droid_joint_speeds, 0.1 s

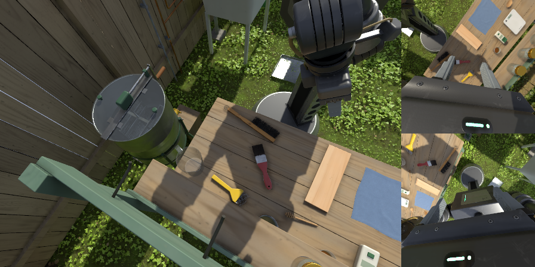R joints 163 -2 -119 59 34 115 -89, 316 11 740, 0 0 -100, 0 -100 0, 110. L joints 154 -7 125 74 -19 103 89, 374 497 651, -35 13 -93, 34 94 0, 60. Torso joints 823. Camera 645 682 1082, 3 -41 -91, -95 26 -15

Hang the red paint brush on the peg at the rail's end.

[0.00, 0.01, 0.00, 0.01, 0.01, 0.00, 0.00, 0.00, -0.35, 0.04, -0.12, 0.26, 0.27, -0.58, -0.33, 0.45, 0.000]
